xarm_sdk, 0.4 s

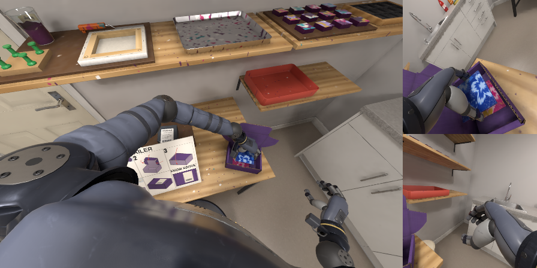R 369 -341 240, 68 18 -71, 67 -55 50, 37, tips 15 21 124, 21 73 126, 4 73 125, -12 74 122, -27 75 110. L 484 -87 100, 5 1 -100, -15 99 0, 94, tips 15 8 124, 24 -100 125, 6 -100 126, -10 -43 56, -22 -41 51. Base. Head 22 58. Camera 114 25 796, 49 20 -85, 37 -93 0
right.set_servo_cartesian([369.3, -340.5, 240.2, 144.8, -30.0, 69.7])
right.set_gripper_position(331)
right.move_thumb(14.8, 20.5, 124.0)
right.move_index(21.1, 72.9, 125.6)
right.move_middle(3.7, 72.9, 125.3)
right.move_ring(-12.4, 73.6, 122.1)
right.move_little(-27.1, 75.2, 109.6)
left.set_servo_cartesian([484.4, -86.9, 100.2, -179.9, 3.0, -171.7])
left.set_gripper_position(831)
left.move_thumb(15.4, 8.5, 124.1)
left.move_index(24.2, -100.3, 125.3)
left.move_middle(6.1, -100.5, 125.6)
left.move_ring(-10.1, -43.4, 55.7)
left.move_little(-21.8, -41.4, 51.1)
base.move(0.0, 0.0, 0.0)
head.move(22.0, 58.1)

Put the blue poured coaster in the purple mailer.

right.set_servo_cartesian([369.0, -340.2, 240.4, 144.8, -30.0, 69.7])
right.set_gripper_position(328)
right.move_thumb(14.7, 20.3, 124.0)
right.move_little(-27.1, 75.4, 109.6)
left.set_servo_cartesian([483.4, -86.6, 60.0, -179.9, 3.0, -171.6])
left.set_gripper_position(703)
left.move_thumb(16.1, -8.1, 127.0)
left.move_index(23.2, -87.4, 127.3)
left.move_middle(6.3, -95.3, 125.7)
left.move_ring(-10.3, -43.7, 55.5)
left.move_little(-21.0, -40.5, 52.0)
